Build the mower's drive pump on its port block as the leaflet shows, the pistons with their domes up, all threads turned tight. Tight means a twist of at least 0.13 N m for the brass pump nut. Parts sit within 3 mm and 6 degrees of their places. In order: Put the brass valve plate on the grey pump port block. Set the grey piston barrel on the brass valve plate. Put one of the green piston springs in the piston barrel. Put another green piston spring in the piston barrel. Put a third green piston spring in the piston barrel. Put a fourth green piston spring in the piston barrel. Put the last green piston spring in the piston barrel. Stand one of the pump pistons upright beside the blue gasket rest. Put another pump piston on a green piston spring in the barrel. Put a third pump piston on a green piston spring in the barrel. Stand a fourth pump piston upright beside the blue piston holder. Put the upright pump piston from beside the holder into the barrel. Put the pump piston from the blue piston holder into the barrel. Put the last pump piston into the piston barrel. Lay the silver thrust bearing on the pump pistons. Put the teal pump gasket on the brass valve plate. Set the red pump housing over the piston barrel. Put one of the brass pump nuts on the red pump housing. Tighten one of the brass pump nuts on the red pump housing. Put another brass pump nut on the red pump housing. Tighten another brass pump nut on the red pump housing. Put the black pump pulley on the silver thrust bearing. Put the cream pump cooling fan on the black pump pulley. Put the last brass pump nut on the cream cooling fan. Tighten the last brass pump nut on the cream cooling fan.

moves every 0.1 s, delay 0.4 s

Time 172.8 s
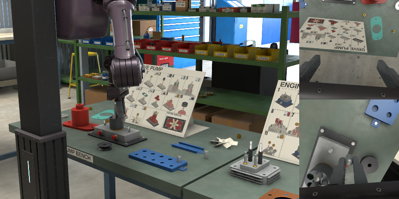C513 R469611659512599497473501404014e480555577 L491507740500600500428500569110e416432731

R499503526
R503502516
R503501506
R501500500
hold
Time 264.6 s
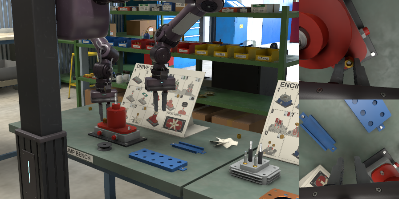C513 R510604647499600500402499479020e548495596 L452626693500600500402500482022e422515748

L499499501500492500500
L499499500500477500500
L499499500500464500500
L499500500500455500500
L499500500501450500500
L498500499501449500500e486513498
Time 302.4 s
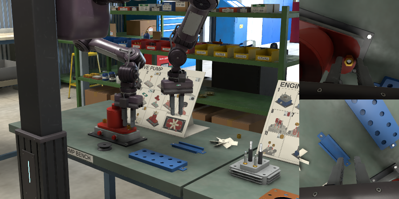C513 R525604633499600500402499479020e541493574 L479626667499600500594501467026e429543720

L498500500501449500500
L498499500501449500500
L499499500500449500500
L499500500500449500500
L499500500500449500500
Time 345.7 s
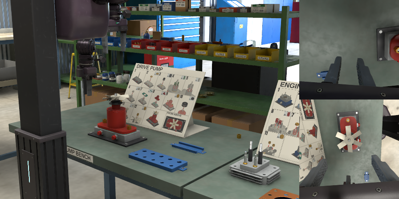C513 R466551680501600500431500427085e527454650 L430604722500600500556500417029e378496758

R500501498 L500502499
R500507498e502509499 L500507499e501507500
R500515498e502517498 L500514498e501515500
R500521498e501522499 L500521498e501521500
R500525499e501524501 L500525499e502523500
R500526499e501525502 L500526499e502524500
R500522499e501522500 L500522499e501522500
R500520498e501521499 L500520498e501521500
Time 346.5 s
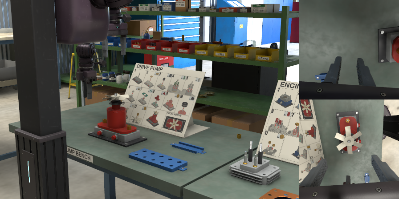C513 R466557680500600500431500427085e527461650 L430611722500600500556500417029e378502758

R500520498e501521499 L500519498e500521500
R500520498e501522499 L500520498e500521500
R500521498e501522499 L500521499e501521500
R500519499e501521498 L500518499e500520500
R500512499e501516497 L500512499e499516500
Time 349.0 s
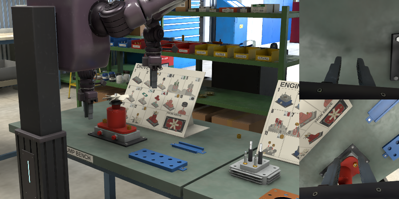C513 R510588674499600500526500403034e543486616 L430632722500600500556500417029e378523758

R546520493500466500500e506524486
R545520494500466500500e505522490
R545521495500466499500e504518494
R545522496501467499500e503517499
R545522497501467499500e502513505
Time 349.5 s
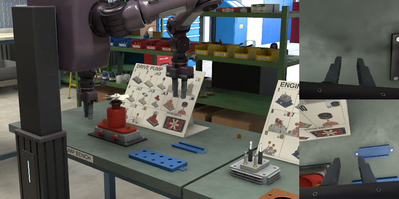C513 R536599670499600500578501438034e547498604 L431632722500600500556500417029e378523758

R545522497500466499500e502514509
R544522499500466499500e502515513
R544522501501466500500e501516520
R544523503501467500500e500518525
R543523504500467499500e500522530
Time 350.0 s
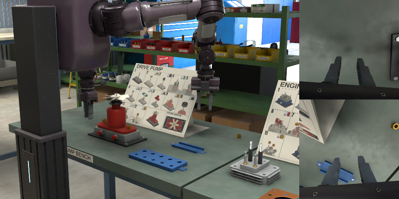C513 R562612668499600500600501496034e549506604 L431632722500600500556500417029e378523758

R540523507500468499500e496524536
R536521510501470500500e492521542
R526515510501477499500
R516507508501486499500
R506503503500494499500
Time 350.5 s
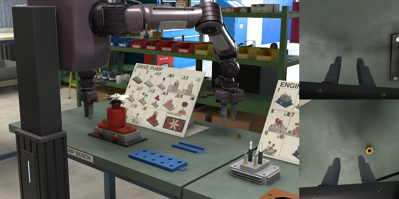C513 R586625670499600500583501555034e548517618 L431632722500600501556500417029e378523758

R501500500500498499500
hold
hold
hold
hold
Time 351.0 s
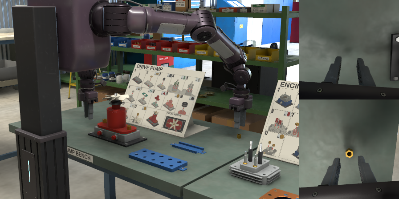C513 R594630673499600500567500574034e546522628 L431632722500600500556500417029e378523758

R498498500
R497498500
hold
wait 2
R499502500
R499506500
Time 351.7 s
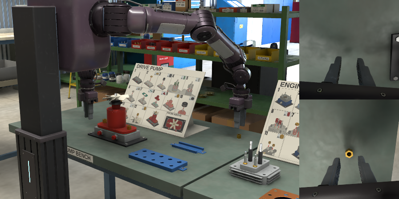C513 R594630673500600500567500574034e546521628 L431632722500600500556500417029e378523758

R498512499
R499515500
R499515500
R499512499
R498507498
R499503499
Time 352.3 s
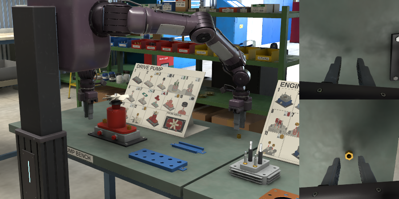C513 R594634674499600500567500574034e544525631 L431632722500600500556500417029e378523758

hold
hold
hold
R498499499500500499478
hold
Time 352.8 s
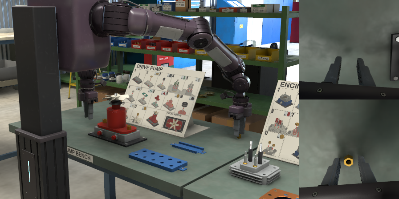C513 R594639674499600500567500574034e543529633 L431632722500600500556500417029e378523758

hold
hold
hold
hold
hold
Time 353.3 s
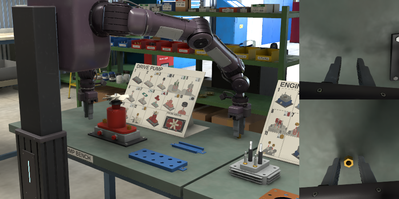C513 R594639674500600500567500574034e543529632 L431632722500600500556500417029e378523758

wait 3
R498494498
R496489497500499500500
R487483493500498500500
R476477490500496500500
R465474489500494500500
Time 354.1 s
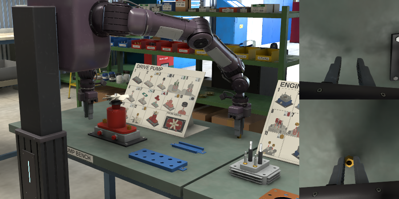C513 R594639674500600500567500574016e544528632 L431632722500600500556500417029e378523758

R456474490500492501500
R452475493500491501500
R451476496500491501500
R451477499500491501500
R451477500499492500500
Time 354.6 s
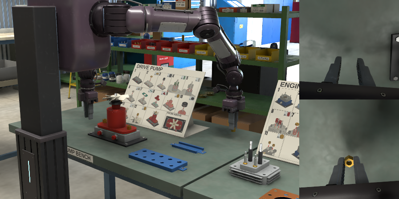C513 R582628670501600500562499579016e549514615 L431632722500600500556500417029e378523758

R450477501499492500500
R450477502500491500500
R451478503500491500500
R450480504500491501500
R450480505500491501500
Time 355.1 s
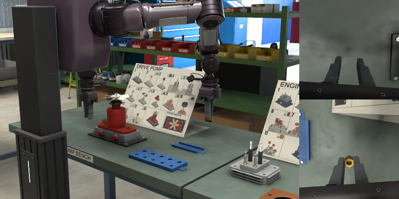C513 R556615669501600500548499588016e549507605 L431632722500600500556500417029e378523758

R450480505499492500500
R450480506500492500500e496487525
R449482506500491501500
R449483506500491501500
R449483506500492500500
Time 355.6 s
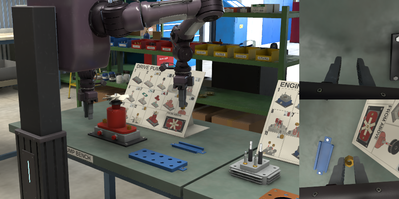C513 R529604672501600501532499595016e548502609 L431632722500600500556500417029e378523758

R449484506500492500500
R449486506500491500500
R449488506500491501500
R448489506500492501500e474484543
R449491505500492500500e469480543
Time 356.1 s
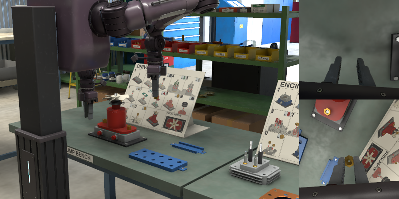C513 R501594676501600500517499599016e544496627 L430632722500600500556500417029e378523758

R453494503500492500500e470488538
R465497501500494501500e480497525
R479499500500497501500
R490499499
hold
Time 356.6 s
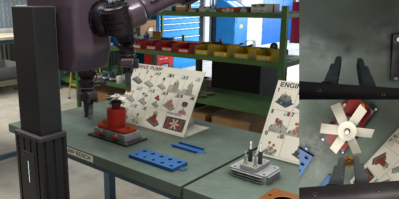C513 R473589680501600500500500600016e530489650 L430632722500600500556500417029e378523758

R500500499501499500500
R500500499
R500499499500500500500
hold
hold
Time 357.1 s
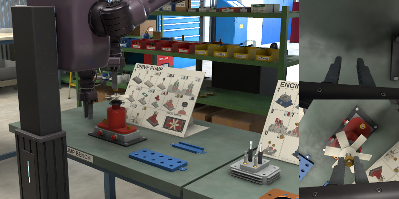C513 R465588681500600500496500600016e527489655 L431632722500600500556500417029e378523758

hold
hold
R501500498
hold
R501500498
hold
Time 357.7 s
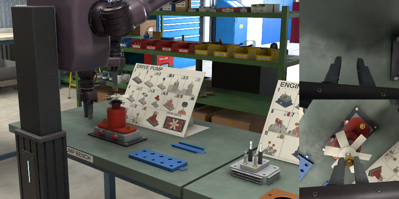C513 R465588681500600500496500600016e527489655 L430632722500600500556500417029e378523758

hold
hold
R500501498
R500502497
R500504497
R499505498
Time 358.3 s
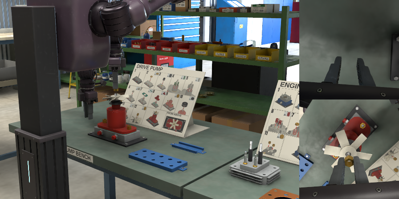C513 R465588681500600500496500600016e527489654 L430632722500600500556500417029e378523758

R499506498
R500505498
R500505498
R500505499
R501503499
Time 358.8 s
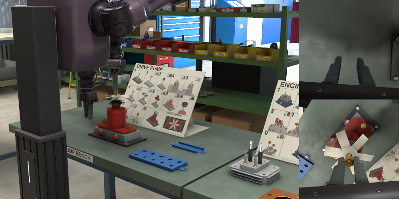C513 R465591680500600500496500600016e527491655 L430632722500600500556500417029e378523758

R501503499
hold
hold
R501503499500516500500
R501503499500533500500
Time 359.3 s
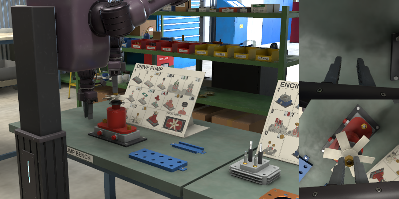C513 R465592680500600500496500600016e527491656 L430632722500600500556500417029e378523758

R501504498500545500500
R501504498500551500500e503507500
R501503498500554500500e499497500
R501503498500555500500
R500503498500554500500e502507501
R500503497500554500500e498498501
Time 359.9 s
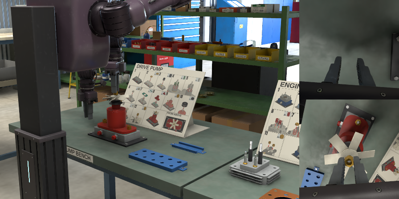C513 R465592680500600500546500589016e528495656 L430632722500600500556500417029e378523758

R500503497500555500500
R500503497500555500500e500506501
R499503497500554500500e500500501
R499503497500554500500e499497501
R499503497500554500500
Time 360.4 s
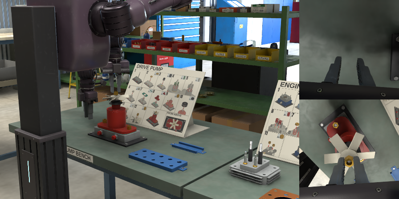C513 R465593681500600500600500507016e528494655 L430632722500600500556500417029e378523758

R499503498500555501500e502507500
R498503498500555501500e500498500
R498503498500555501500
R498503498500554501500e503508500
R498503498500554501500e500499500
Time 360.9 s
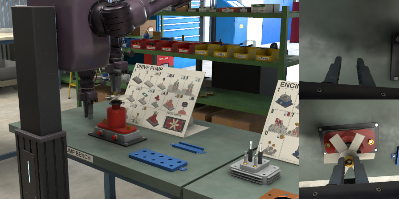C513 R466593680501600501558500418016e528494656 L430632722500600500556500417029e378523758

R498503499500555501500e497497501
R498503499500555500500
R498503499500554501500e503509500
R498503499500553501500e500499500
R499503500500548501500
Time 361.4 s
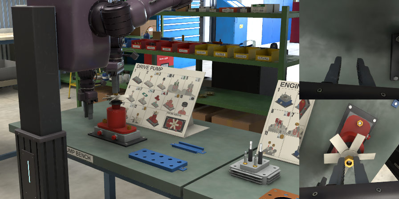C513 R466593680500600500460501408016e527493656 L431632722500600500556500417029e378523758

R499503500500539500510
R499502500501523500500e502504500
hold
hold
R499502499
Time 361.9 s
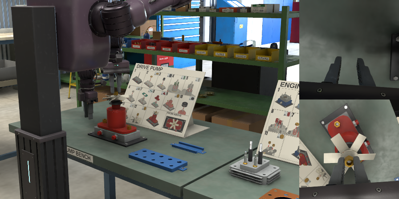C513 R465593680500600500402500479016e528495656 L430632722500600500556500417029e378523758

hold
hold
R500500498
R501501499500498500500
R501501499500485500500
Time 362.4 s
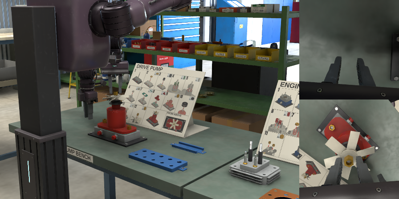C513 R465594680500600500400500492026e528495656 L430632723500600500556500417029e378523758

R500501498500471500500
R500500498500459500500e497491499
R500499498500452500500
R500499499500449500500
R500500499500448500500e495489500
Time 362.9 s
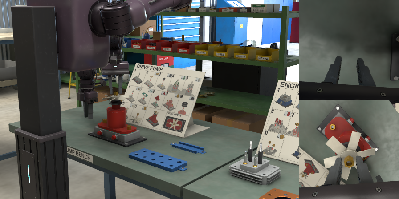C513 R465594680500600500403500477026e528495656 L430632722500600500556500417029e378523758

R500500499500449500500
R499499498500449500500
R500499498500449500500e494488500
R500500498500449500500
R500500499501449500500
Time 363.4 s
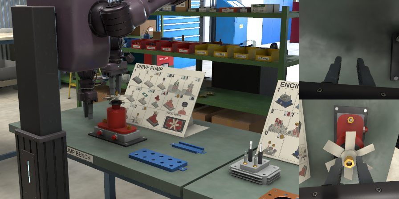C513 R465594680500600500460500408026e525489656 L430632722500600500556500417029e378523758

R500500499500448500500e493487499
R500499499500448500500
R500499499500449500500
R500500498500449500500
R500500498500449500500e492488499
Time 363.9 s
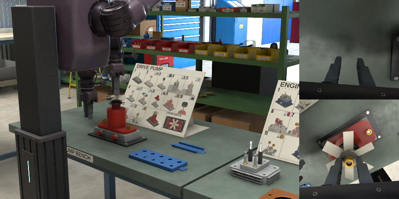C513 R465594680500600500553500415026e521482656 L430632722500600500556500417029e378523758

R500499499500449501500
R500499499500449501500
R500500498501449500500e490488499
R500500498501448500500
R500499499500449500500
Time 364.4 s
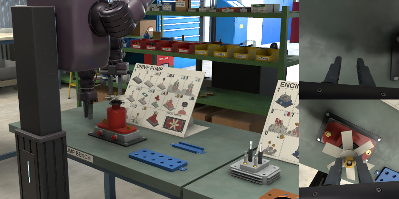C513 R465594680500600500600500497026e517476656 L430632722500600500556500417029e378523758

R500499499500449500500e488489499
R500499499500449500500
R500500498500449500500
R500500498500449500500
R500499498500450500500e486490498
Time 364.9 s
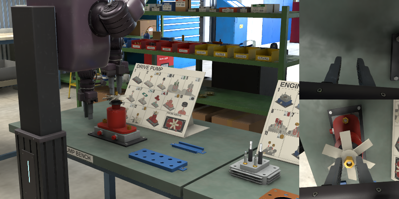C513 R465594680500600500559500581026e511470655 L430632722500600500556500417029e378523758

R500499498500455500500
R500500499500463500500
R500500499500479500500
R500500499500493500500
hold
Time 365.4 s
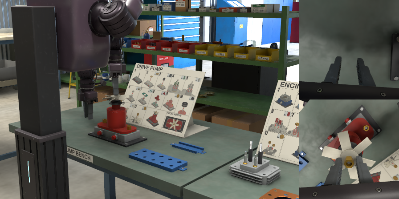C513 R465594680500600500468500595026e504464655 L430632722500600500556500417029e378523758

hold
R500499498500501500474
hold
hold
hold
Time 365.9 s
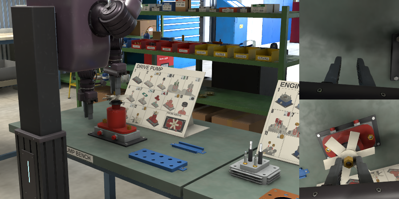C513 R465594680500600500443500582026e502464655 L430632722500600500556500417029e378523758

hold
hold
R500500499500502500500
R500500499500516500500
R500500499501531500500
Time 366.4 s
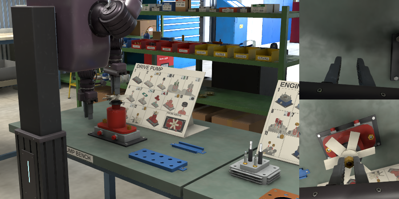C513 R465594680500600500444500583016e502464655 L430632722500600500556500417029e378523758

R500500499501543500500e511507501
R500500499500550500500
R500500499500553500500
R500500499501554500500e514511502
R500500499501554500500
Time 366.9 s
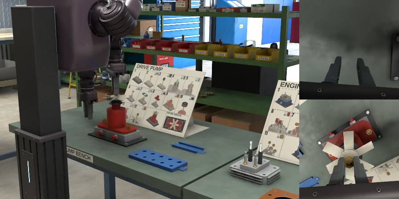C513 R465594680500600500483500599016e506466655 L430632722500600500556500417029e378523758

R500500499500554500500
R500500498500554500500e512511500
R500500498501554500500
R500500498500554500500
R500500498500554500500e510512501
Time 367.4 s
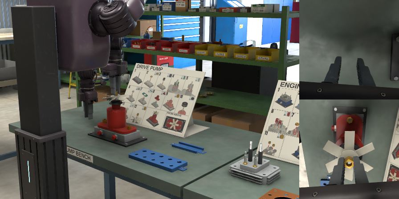C513 R465594680500600500575500566016e513472656 L430632722500600500556500417029e378523758

R500500498500553500500
R500500498500553500500
R500500498500554500500e508512501
R500500498500554500500
R500500498500554500500
